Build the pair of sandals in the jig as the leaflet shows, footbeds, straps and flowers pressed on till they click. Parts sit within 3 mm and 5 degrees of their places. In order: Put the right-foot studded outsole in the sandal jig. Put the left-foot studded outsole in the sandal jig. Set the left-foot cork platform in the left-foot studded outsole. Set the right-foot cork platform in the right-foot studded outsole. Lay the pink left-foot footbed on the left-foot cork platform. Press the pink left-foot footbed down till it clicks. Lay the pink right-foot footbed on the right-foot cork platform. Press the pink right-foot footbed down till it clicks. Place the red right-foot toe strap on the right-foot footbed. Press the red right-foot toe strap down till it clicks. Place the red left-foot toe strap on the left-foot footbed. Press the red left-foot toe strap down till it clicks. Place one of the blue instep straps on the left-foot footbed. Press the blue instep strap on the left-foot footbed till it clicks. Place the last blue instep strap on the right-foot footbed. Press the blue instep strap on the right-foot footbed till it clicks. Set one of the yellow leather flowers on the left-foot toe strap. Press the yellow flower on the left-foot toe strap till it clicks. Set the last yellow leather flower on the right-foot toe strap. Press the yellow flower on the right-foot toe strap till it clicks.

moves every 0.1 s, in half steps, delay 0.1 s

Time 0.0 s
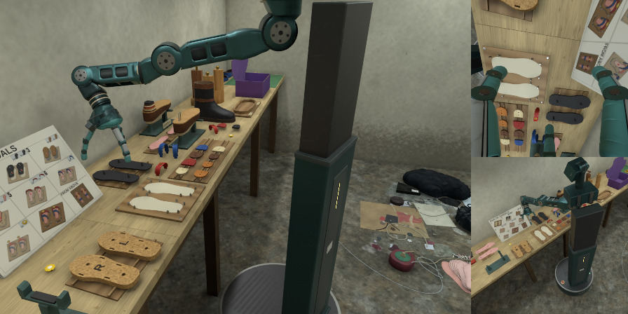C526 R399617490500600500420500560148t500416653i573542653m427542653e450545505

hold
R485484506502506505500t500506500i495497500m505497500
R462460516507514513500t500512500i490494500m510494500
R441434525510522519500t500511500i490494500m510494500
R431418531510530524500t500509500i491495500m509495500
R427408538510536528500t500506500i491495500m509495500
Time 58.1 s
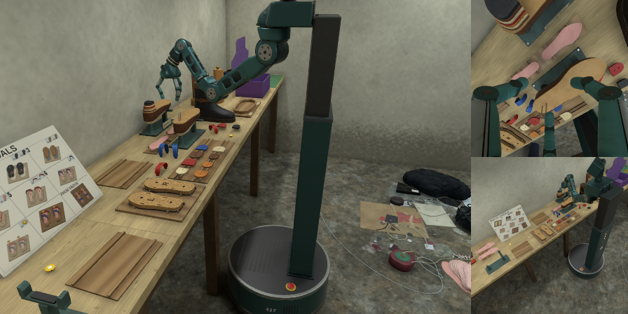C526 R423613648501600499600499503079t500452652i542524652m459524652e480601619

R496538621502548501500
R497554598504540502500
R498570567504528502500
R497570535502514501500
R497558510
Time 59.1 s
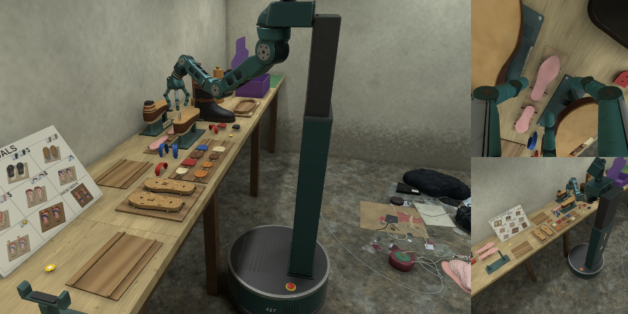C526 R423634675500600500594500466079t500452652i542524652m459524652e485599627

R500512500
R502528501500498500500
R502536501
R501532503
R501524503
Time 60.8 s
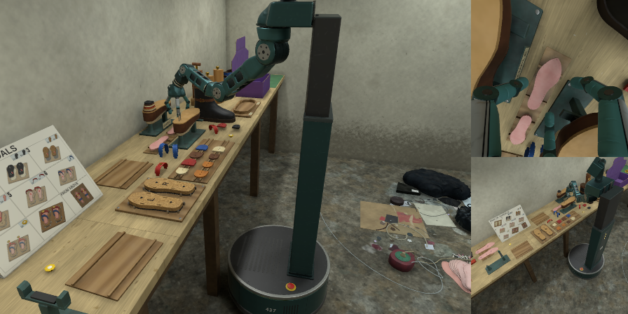C526 R423645675500600500594500467079t500452652i542524652m459524652e487602626

R501512498
R500510500
R500510500
R500510500
R500512500
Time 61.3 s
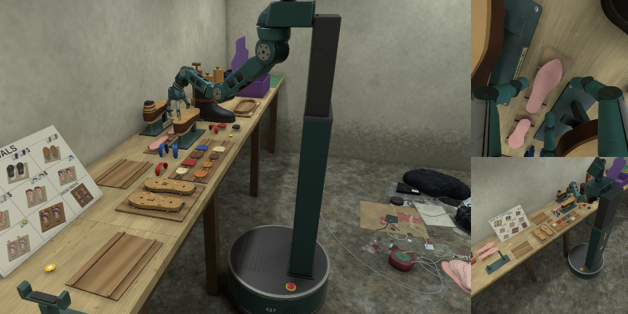C526 R423648675500600500594500467079t500452652i542524652m459524652e488603625

R500512500
R500510500
R500510500
R500512500
R500512500
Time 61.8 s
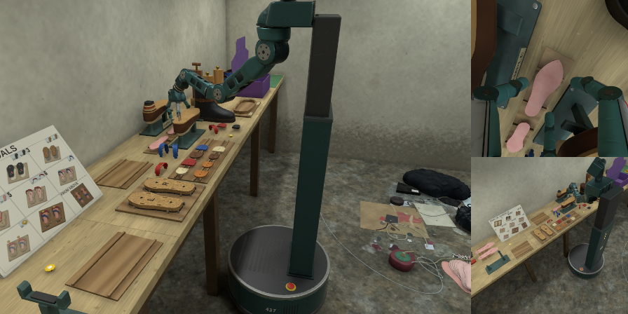C526 R423651675500600500594500467079t500452652i542524652m459524652e488604625

R500510500
R500510500
R501512498
R501512498
R500512500
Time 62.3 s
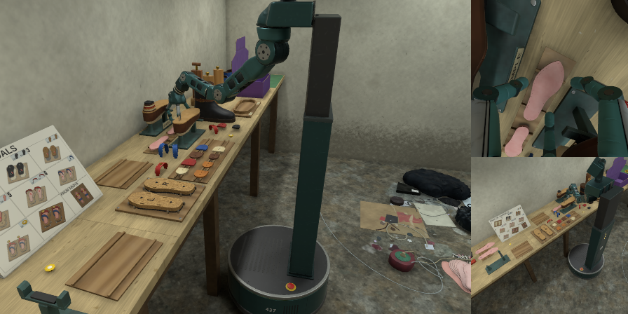C526 R423655675500600500594500467079t500452652i542524652m459524652e488604625

R500510500
R500510500
R500512500
R500512500
R500510500
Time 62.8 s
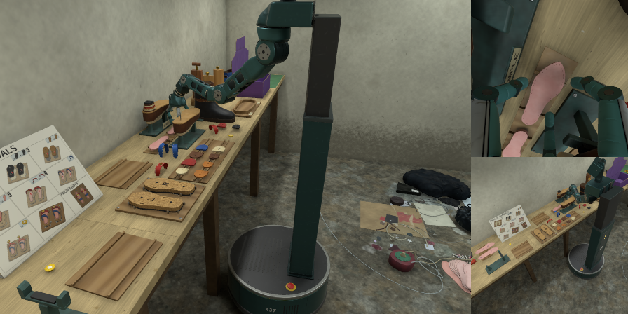C526 R423658675500600500594500467079t500452652i542524652m459524652e488605624

R500510500
R500510500
R500512500
R500512500
R500510500
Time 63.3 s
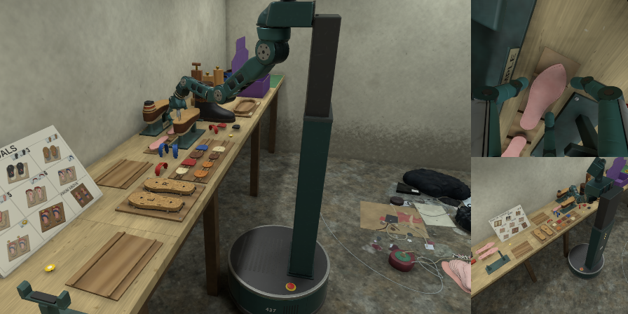C526 R423661675500600500594500467079t500452652i542524652m459524652e489605624

R500510500
R500510500
R500508500
hold
hold
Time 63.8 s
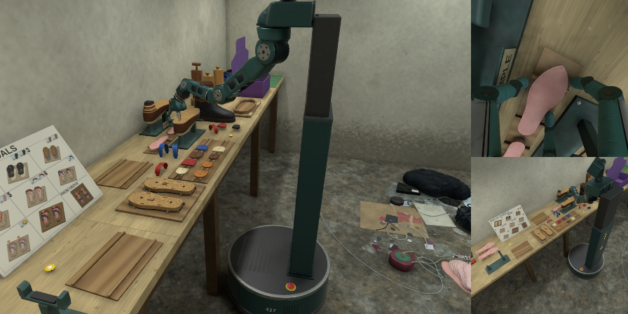C526 R423664675500600500594500467079t500452652i542524652m459524652e489605624

Rt500502500i499499500m501499500
Rt500507500i494496500m506496500
Rt500512500i490494500m510494500
Rt500512500i490494500m510494500
Rt500501500i499499500m501500500
Rt500504499i495497499m504498499
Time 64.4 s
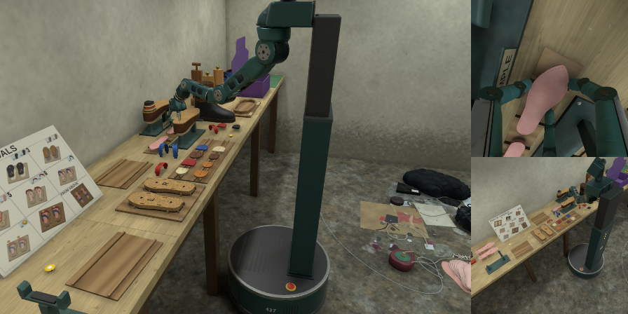C526 R423664675500600500594500467066t500459653i536521653m464521653e489605624

Rt500507497i491495497m508495497
Rt500510497i489494497m511494497
Rm509495498
Rm506496499
Ri491494498
Ri492494498
Ri492494498m506496499
R500498500i492493497m506496498
R500478500i492493497m505495498
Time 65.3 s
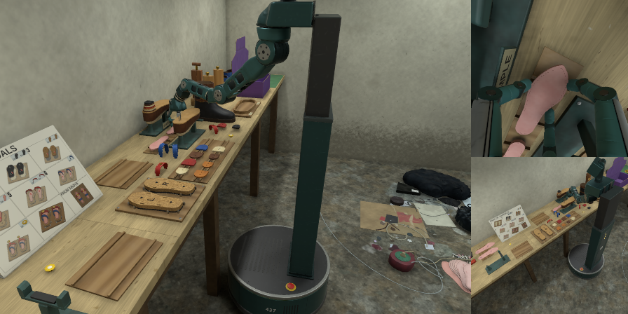C526 R423664675500600500594500467063t500458652i534520652m467519652e489605624

R500452500i492493498m505495498
R500420500i493493498m505495499
R499392497i493493498m505495499
R500380484501496498500i493492498m504495499
R500382466501490498500i493492498m505495499
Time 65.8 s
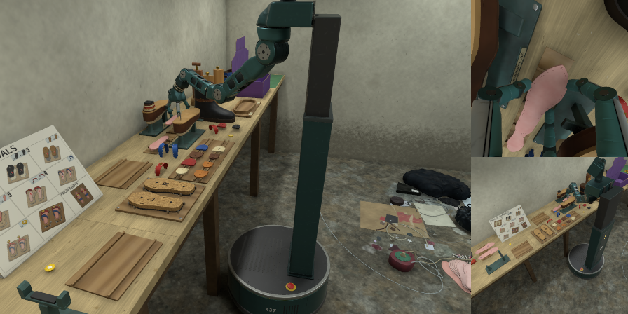C526 R423647675499600500594501467063t500458652i534520652m467519652e488603625

R499396438498484499500i493492498m504495499
R499412413498478499500i493492498m504495499
R500430395498472499500i494492498m504495499
R499444384498470499500i494491498m504494499
R499456379498468499500i494491498m504494499
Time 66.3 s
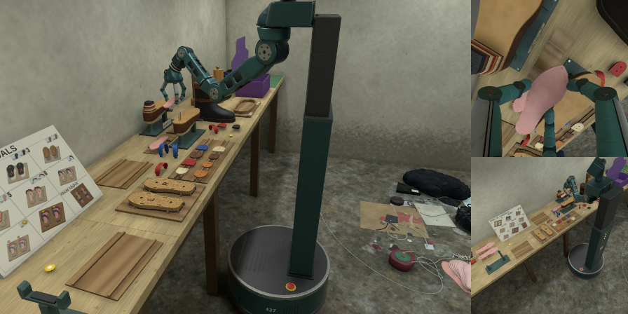C526 R423620656499600501599501483063t500458652i534520652m467519652e483602621

R500464377500468500500i494491498m504494499
R501472376501468503500i494491498m504494499
R501478373499468506500i494491498m503494499
R502482371498470512500i494491498m503494499
R502488371499470518500i494491498m503494499
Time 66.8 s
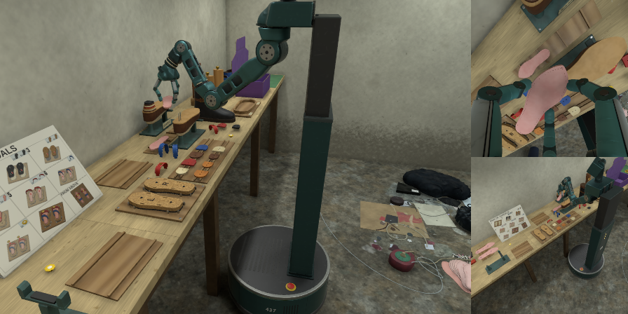C526 R423611623496600502599504513063t500458652i534520652m467519652e479607607

R502492371498468517500i494491498m503494499
R501496373498468512500i495491498m503494499
R501500373499468506500i495491498m503494499
R501504373499468502500i495491498m503494499
R500508375499468497500i495491498m502494499
